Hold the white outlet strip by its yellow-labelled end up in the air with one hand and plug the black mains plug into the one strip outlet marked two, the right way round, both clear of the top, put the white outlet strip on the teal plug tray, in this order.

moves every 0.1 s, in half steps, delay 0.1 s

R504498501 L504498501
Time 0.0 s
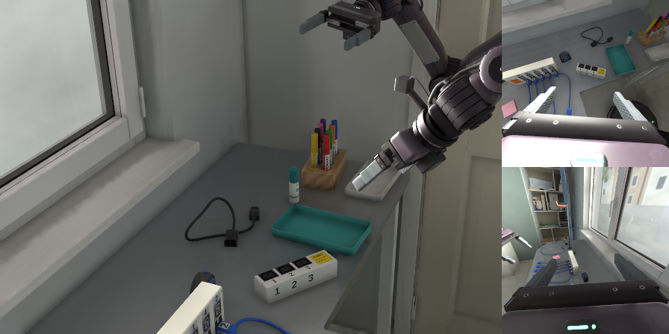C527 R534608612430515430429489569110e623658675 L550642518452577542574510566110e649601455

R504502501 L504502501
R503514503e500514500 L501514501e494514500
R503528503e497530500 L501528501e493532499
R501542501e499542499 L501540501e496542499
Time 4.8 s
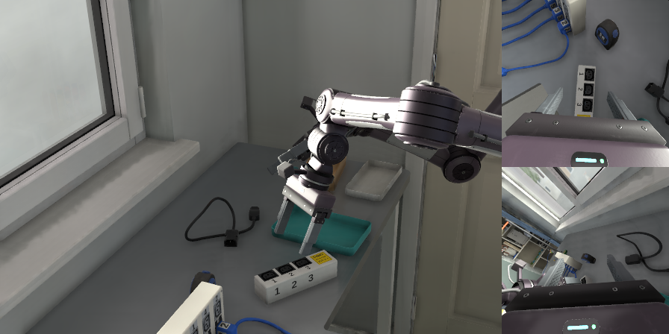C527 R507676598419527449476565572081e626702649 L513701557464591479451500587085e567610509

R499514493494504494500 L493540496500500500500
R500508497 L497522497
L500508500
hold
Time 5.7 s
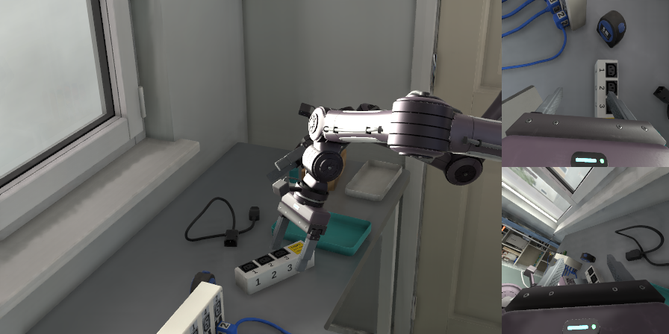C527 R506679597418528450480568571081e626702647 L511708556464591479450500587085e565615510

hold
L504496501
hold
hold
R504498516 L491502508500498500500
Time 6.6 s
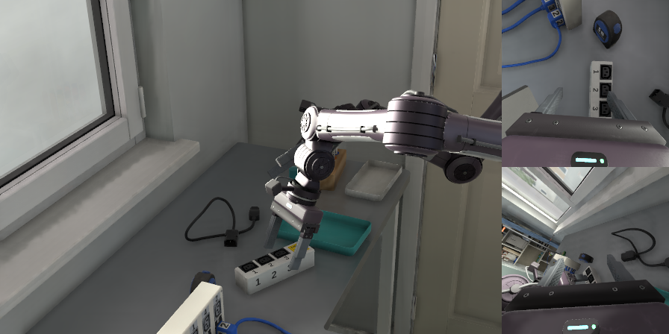C527 R507679603418528450480568571081e627702650 L507709560466592479448500585085e563616515

R505498534 L467532521503496500500
R504498516 L477536508500496500500
L486538500500498500500
R501498501 L492536494
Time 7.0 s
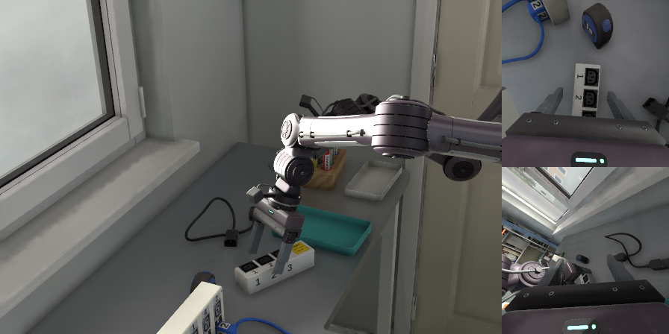C527 R508679610418528450480568571081e628702652 L499717564469593479444501583085e560622524

L496530496
L497522497
L500514497
L501506499
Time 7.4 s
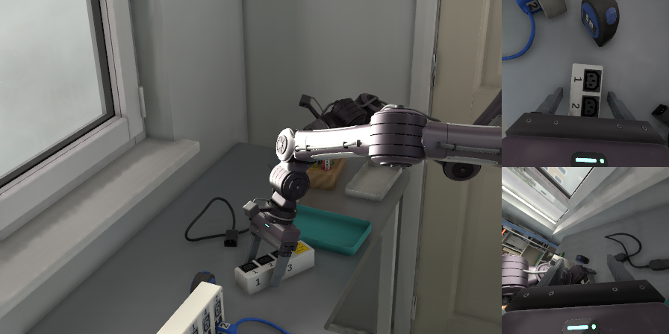C527 R507679610418528450480568571081e628702652 L497724563469593479444501583085e560627525

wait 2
L503498500500500500460
L503498500500500500460
L503498500500500500460
hold
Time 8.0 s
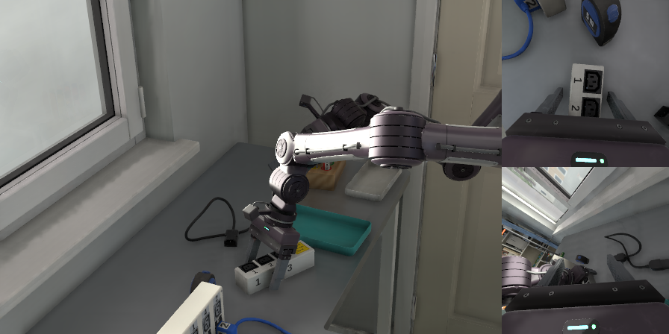C527 R507679610418528450480568571081e628702652 L497725563469593479444500583085e559627525

L503498500500500500460
L503498500500500500460
L503498500500500500460
L503498500500500500490
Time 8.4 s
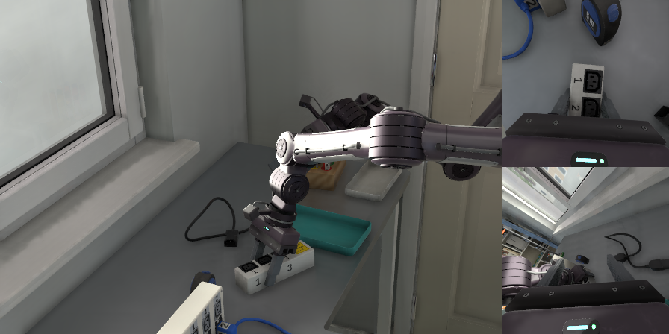C527 R507679610418528450480568571081e628702652 L497725563469593479444500583050e559627525

L503498500500500500490
L503498500500500500490
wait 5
R503498497499500501497 L503482500503500500500e501486504
R504498496 L501464501504498501500e504478496
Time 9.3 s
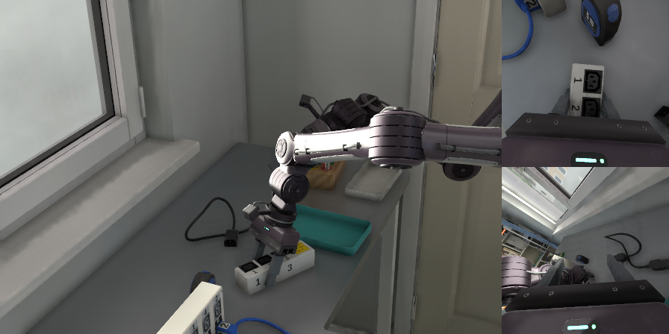C527 R507679610418528450480568571081e628702652 L497725563469593479444500583050e559627525

R506496492500500500500 L500442503507496501500
R506496489 L501432504510496502500
R504496487 L497434506516494502500
R504498487500500500497 L493444510521492502500
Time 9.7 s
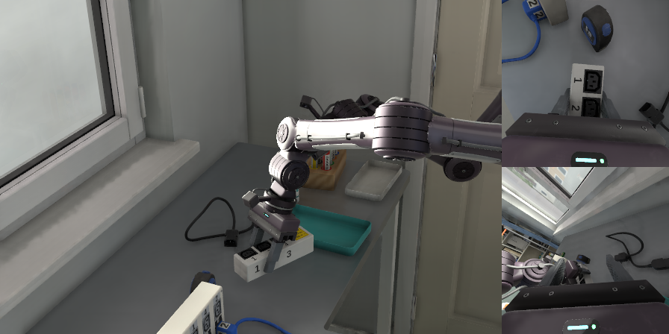C527 R508679608418528450480568570078e628702651 L497714564469593483442495582050e561621521

R504496487 L486458517525490503500
R504496487 L481470521530488502500
R506498489 L479476524534488503500
R506498489 L477478525535488505500
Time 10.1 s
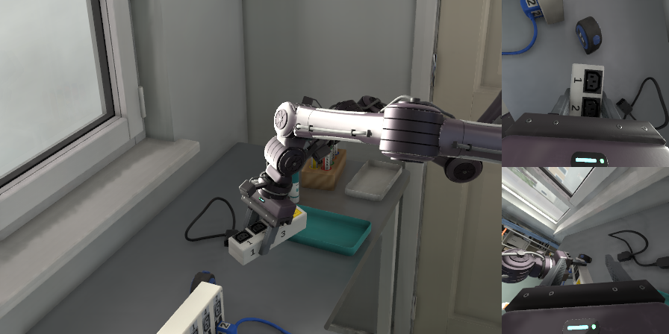C527 R508678606418528450480568570075e628703650 L493705567468595498437480575050e563619514

R506496486 L479478524535488505500
R504496487500500500497 L479478524534486503500
R506496489 L477478525532486505500
R504496490 L477478525534488506500
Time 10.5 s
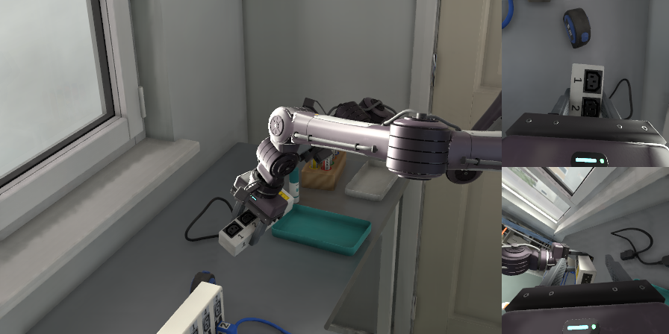C527 R509678602418528450480568570075e628703649 L488701572464591520431460560050e564623506

R504498490 L479478521532488505500
R506498489 L481480518528490503500
R506498492 L486482517523492503500e503512489
R504496496497500500500 L493486513517494503500e503506492
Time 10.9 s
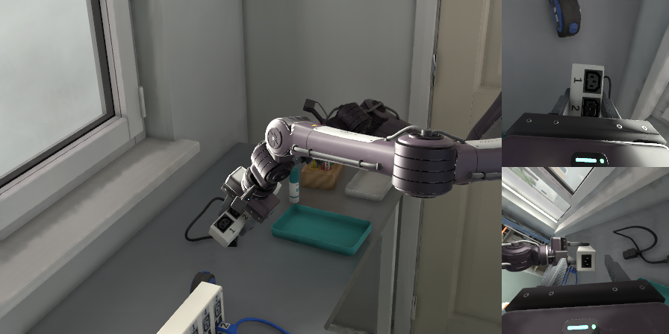C527 R509678600418528450480568570072e628703649 L482697577459583537427446542050e565627500

L497492506510498502500
hold
hold
hold
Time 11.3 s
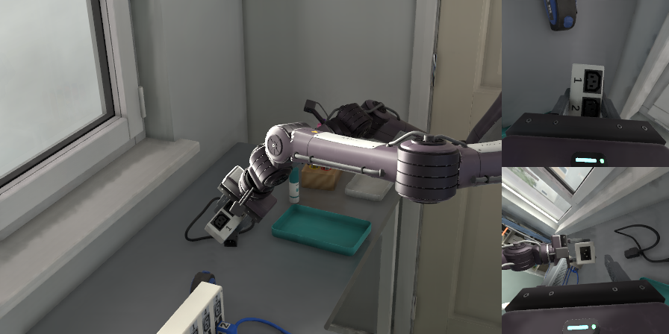C527 R509678599418528449480569570072e628703648 L481696578457580542427442536050e566628498

hold
hold
L506496503
L506496506
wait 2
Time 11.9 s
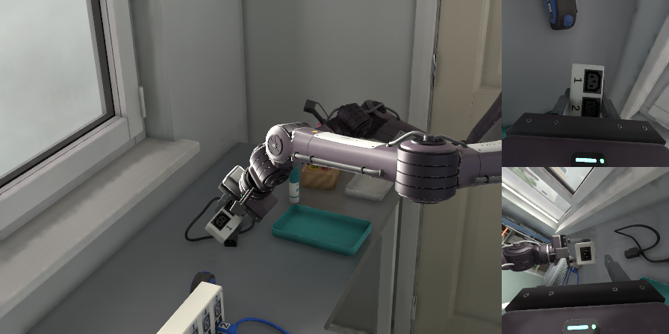C527 R509678599418527449480569570072e628703648 L481696578457580542427442536050e566628498

hold
R494502497501500501500
R486506491 L506496500
R478508486503500500500 L507494501
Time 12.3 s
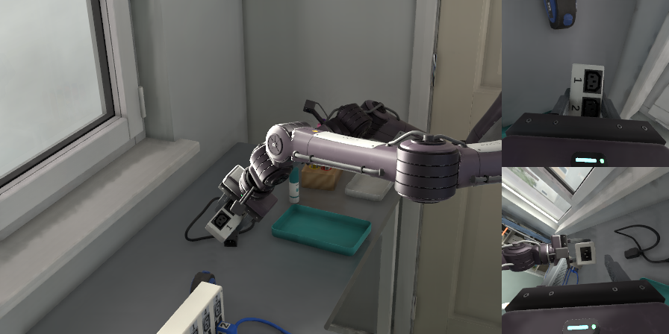C527 R509678599418527450480569570072e628703648 L481696579457580542427442536050e566628498

R470508481504502501500 L507494504
R465510478e475488483 L507494504
R463512477e475486480 L510494504
R465510478 L508494503
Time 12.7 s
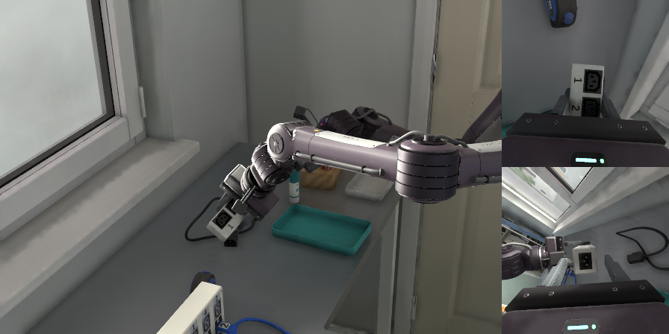C527 R502680595418528451480567572072e624701646 L482695579457580543427442536050e566628498

R470510481 L508496503
R478508486 L507496504
R485504490 L506496503
R493500496
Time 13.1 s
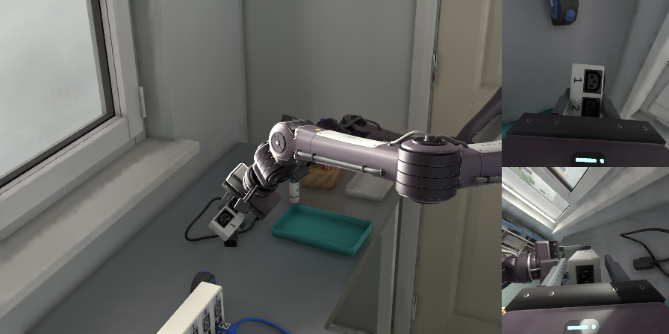C527 R494683590418528451480567571072e619698643 L483695580457580542427442536050e566628498

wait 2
R504498501500500500460
R504498501500500500460
R504498501500500500460
hold
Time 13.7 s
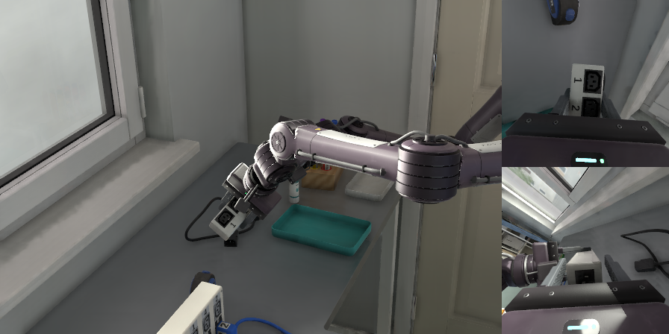C527 R493683589418528451480567572072e618697643 L483695580457580542427442536050e566628498

hold
R503498500499500501460
R501498501500500500460
R503500503500500500490
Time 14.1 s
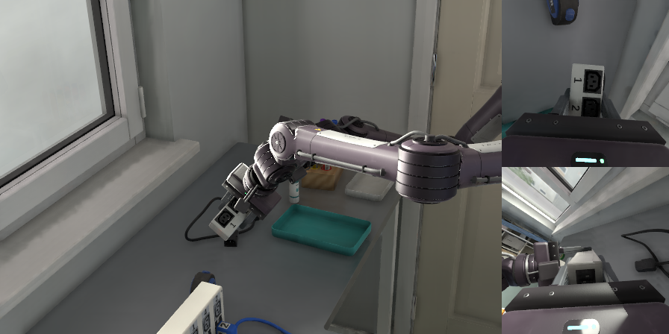C527 R493683589418528450480567571046e618697643 L483695580457579543427441536050e566628497

R503498503501500501490
R503498503501500501490
hold
hold
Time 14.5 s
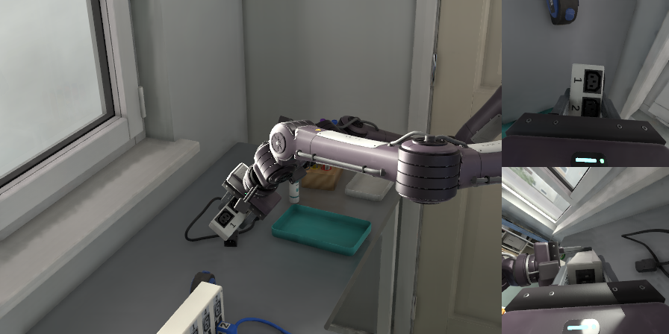C527 R493683589418527450479567571046e618697643 L483695580457579543427441535050e566628497

hold
hold
L504496501500500500525
hold
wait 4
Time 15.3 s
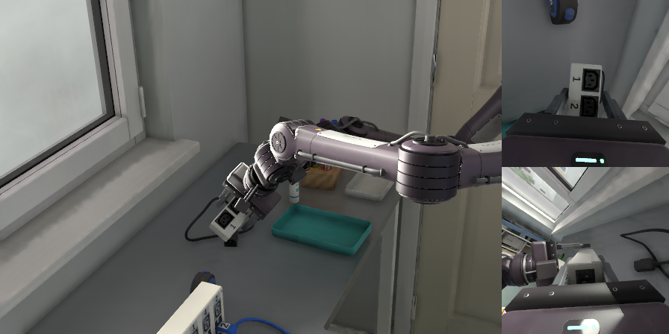C527 R493684589418528450480567572046e618697643 L483695580457579543427441535071e566628497

R503494500
hold
L504496499
L507490496
L513476490
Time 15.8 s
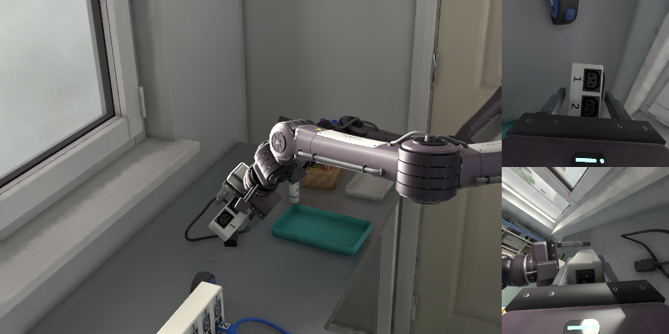C527 R493684589418528450479567572046e618697643 L483695580457579543427441535075e566628497

L520460486
R510496504499500499500 L524440482
R520494512499498499500 L527422479
R535494522497496497500 L524424488500498497490
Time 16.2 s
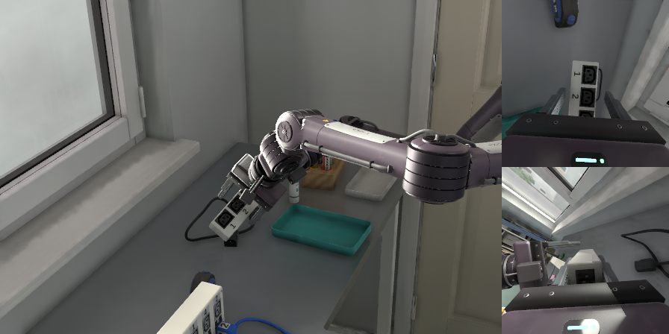C527 R493683589418528450480567571046e618697643 L486687576457579543427441535075e569625493

R553494532496494493500e520514512 L517438500499494493500
R569492542496490490500e524516516 L510468521497492489478
R579490549494488489500e525512523 L501500541499488484500
R586488553494488489500e522510529 L494530557499484479466
